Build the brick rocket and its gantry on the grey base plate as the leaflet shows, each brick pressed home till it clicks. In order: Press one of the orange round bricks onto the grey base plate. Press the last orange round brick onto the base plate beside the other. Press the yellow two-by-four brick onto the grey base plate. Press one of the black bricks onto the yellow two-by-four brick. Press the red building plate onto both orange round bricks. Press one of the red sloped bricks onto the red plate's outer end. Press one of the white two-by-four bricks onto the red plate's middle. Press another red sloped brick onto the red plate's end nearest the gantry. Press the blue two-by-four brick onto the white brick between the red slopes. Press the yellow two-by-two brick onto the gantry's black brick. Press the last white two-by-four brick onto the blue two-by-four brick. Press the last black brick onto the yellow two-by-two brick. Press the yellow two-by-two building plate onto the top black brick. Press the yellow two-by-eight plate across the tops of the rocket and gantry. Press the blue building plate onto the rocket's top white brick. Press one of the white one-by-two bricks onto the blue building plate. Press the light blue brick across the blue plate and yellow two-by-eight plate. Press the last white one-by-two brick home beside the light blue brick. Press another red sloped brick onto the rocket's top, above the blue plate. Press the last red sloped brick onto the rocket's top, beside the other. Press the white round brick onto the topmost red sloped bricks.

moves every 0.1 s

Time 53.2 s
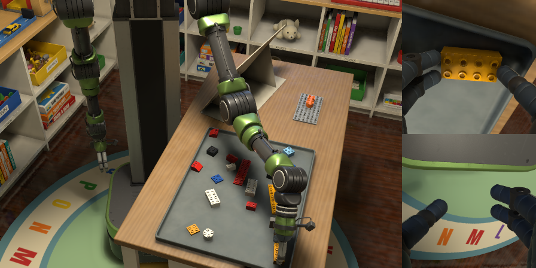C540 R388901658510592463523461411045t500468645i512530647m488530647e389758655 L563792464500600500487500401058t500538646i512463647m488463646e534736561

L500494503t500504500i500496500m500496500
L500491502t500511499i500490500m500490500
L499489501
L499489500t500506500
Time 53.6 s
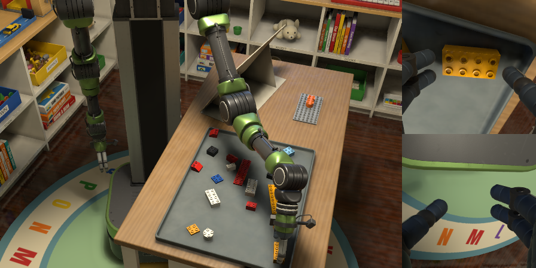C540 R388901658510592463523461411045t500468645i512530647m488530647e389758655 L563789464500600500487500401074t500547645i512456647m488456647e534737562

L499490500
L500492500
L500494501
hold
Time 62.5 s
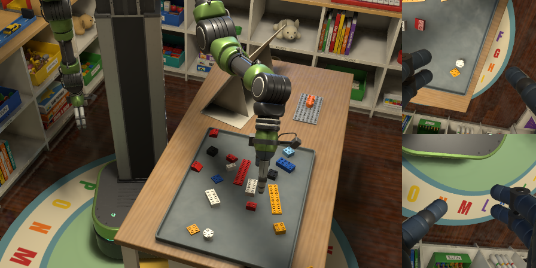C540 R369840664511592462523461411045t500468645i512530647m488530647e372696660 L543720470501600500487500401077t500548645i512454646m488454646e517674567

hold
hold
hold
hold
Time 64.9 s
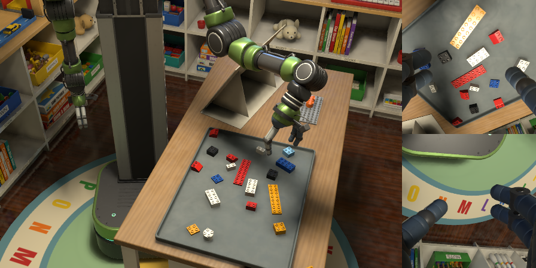C540 R372839663510592463523461411045t500468645i512530647m488530647e372696660 L566738521501600498413500450077t500548645i512454646m488454646e523690594

L522524574497526490500
L521524575495520483500
L520524574494519477500
L519523572496521474500
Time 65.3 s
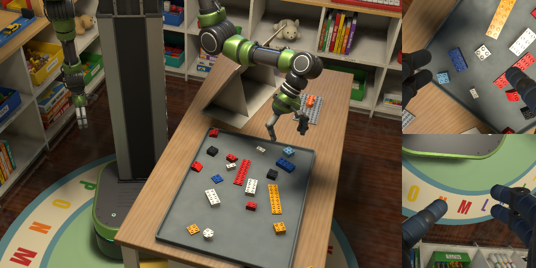C540 R372839664510592463523461411045t500468645i512530647m488530647e372696660 L574746544518598489405515472077t500548645i512454646m488454646e517697608

L518522568499526473500
L517521564503530474500
L517520560507535477500
L517519557511538481500
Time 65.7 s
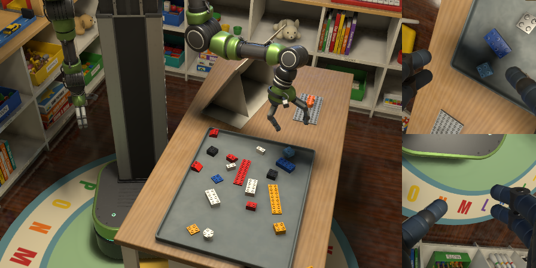C540 R372839664510592463523461411045t500468645i512530647m488530647e372696660 L581752565539590480409541505077t500548645i512454646m488453646e505702621

L517518554514540486500
L517518553516541490500
L517518553518541495500
L518518553519540501500
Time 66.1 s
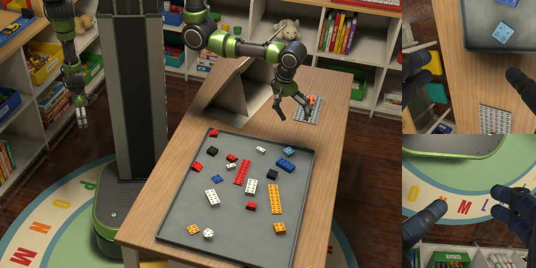C540 R372839664510592463523461411045t500468645i512530647m488530647e372696660 L587758581539589476427545551077t500548645i512454646m488453646e502703625

L520518555520538507500
L522519557522535513500
L523520560522530518500
L524521562522525521500
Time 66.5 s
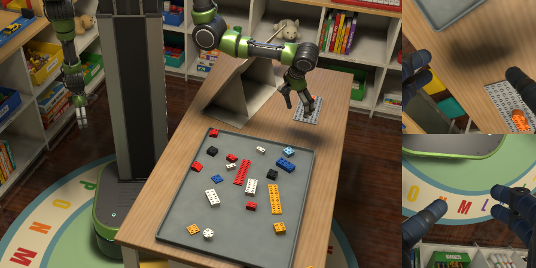C540 R372839664510592463523461411045t500468645i512530647m488530647e372696660 L594764600518597486448522583077t500548645i512454646m488453646e511701623

L525521565519524519500
L525521568514525515500
L524522571509529509500
L523522572506532504500
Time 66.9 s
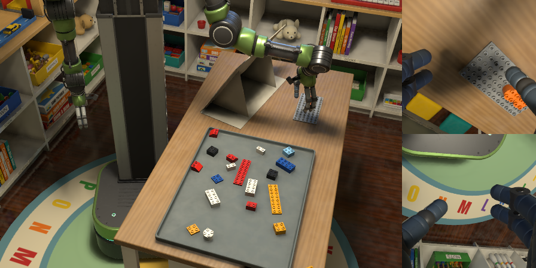C540 R372839664510592463524461411045t500468645i512530647m488530647e372696660 L602771621500600498473502596077t500548645i512454646m488453646e524698623

L523522571503535501500
L523522570502536499500
L523521567502534499500
L521520562502531498500
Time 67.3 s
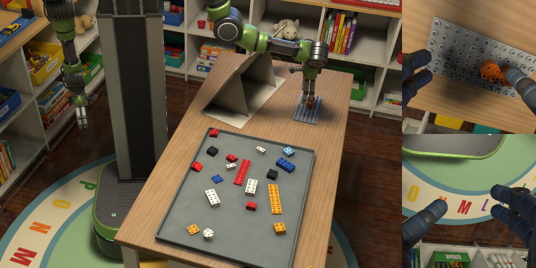C540 R372839664510592463523461411045t500468645i512530647m488530647e372696660 L610778643498600499510501599077t500548645i512454646m488453646e526697628

L517520549501525498500
L512521536501519498500
L508516521501512498500
hold
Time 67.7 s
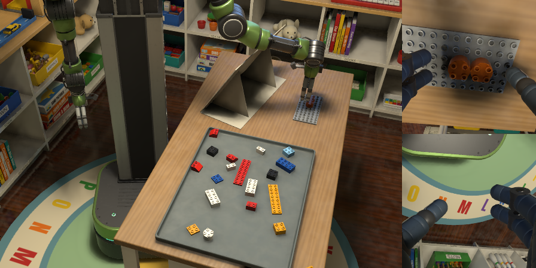C540 R372839664510592463523461411045t500468645i512530647m488530647e372696660 L614784654499600500530501595077t500548645i512454646m488453646e529696633

hold
hold
hold
L500501500500500500500
hold
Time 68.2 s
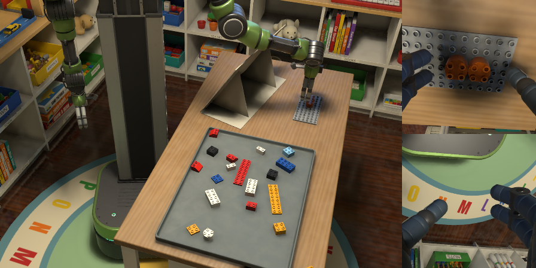C540 R372839664510592463523461411045t500468645i512530647m488530647e372696660 L614784655500600500532500595077t500548645i512454646m488453646e530696633

L500500500
L502500499
L507500498
L511503496500501500500
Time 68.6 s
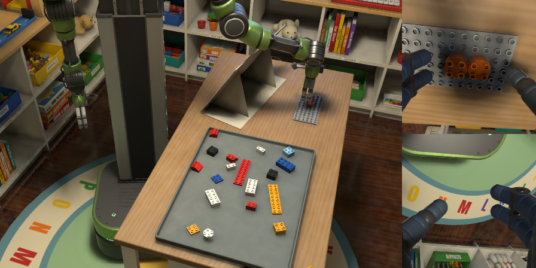C540 R372839664510592463523461411045t500468645i512530647m488530647e372696660 L616784655500600500532500595077t500548645i512454646m488453646e531695633

L513507496
L511513497
L506518498
L502519499
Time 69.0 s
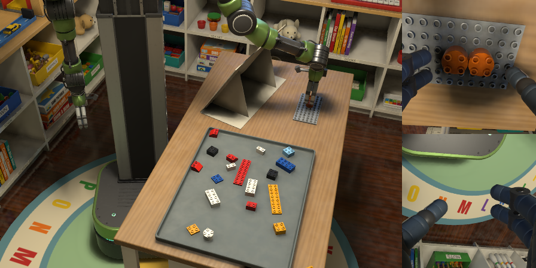C540 R372839664510592463523461411045t500468645i512530647m488530647e372696660 L619788654499600500532500595077t500548645i512454646m488453646e538692633

L500518499
L499514499t500491500i500509500m500509500
L500509500t500487500i500512500m500512500
L500505500t500488500i500512500m500512500
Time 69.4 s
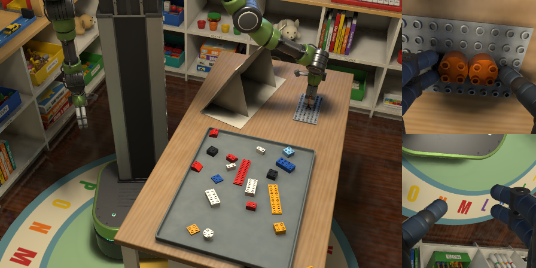C540 R372839664510592463523461411045t500468645i512530647m488530647e372696660 L619793654500600500533500595060t500539645i512462646m488462646e542689633

Lt500497500i500502500m500502500
Lt500490498i500507499m500508499
Lt500479495i500515497m500516497
Lt500478495i500516497m500517497
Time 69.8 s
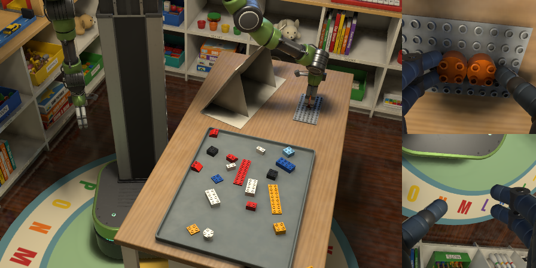C540 R372839664510592463523461411045t500468645i512530647m488530647e372696660 L619793654500600500532500595054t500535645i512465646m488463646e543689633

Lt500474493i500520496m500522496
Lt500474492i500521495m500523495
Lt500470491i500525495m500527494
Li500524494
hold
Li500524494
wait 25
Lt500471491
hold
hold
hold
hold
hold
hold
hold
hold
hold
hold
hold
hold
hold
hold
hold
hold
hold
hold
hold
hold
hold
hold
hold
L500491500
L500481500
L499470499m500527493
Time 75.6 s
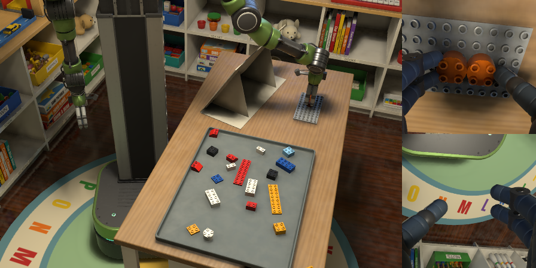C540 R372839664510592463523461411045t500468645i512530647m488530647e372696660 L619790654500600500532500595053t500535644i512465646m488464646e540690633

L499466499
L498473499
hold
L499495500
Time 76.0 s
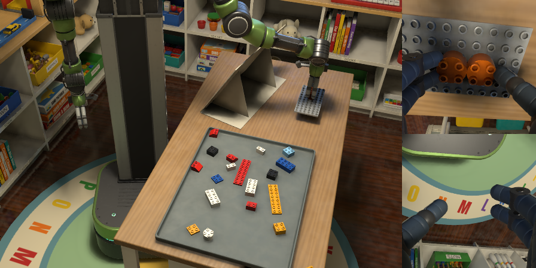C540 R372839664510592463523461411045t500468645i512530647m488530647e372696660 L619781654500600500532500595053t500535644i512465646m488464646e534694633

hold
hold
hold
hold
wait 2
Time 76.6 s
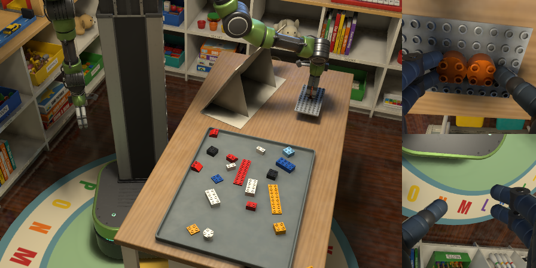C540 R372839664510592463523461411045t500468645i512530647m488530647e372696660 L619781654500600500532500595053t500535644i512465646m488464646e534694633

B500501500
B503508500
B508521500
B513532500
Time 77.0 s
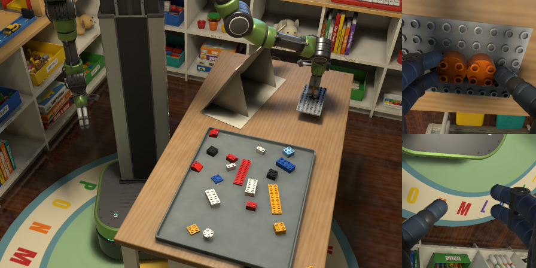C540 R375839663510592462523461411045t500468645i512530647m488530647e377696659 L622780653500600500532500595053t500535644i512465646m488464646e538694631

B514535500
B512530500
B507517500
hold
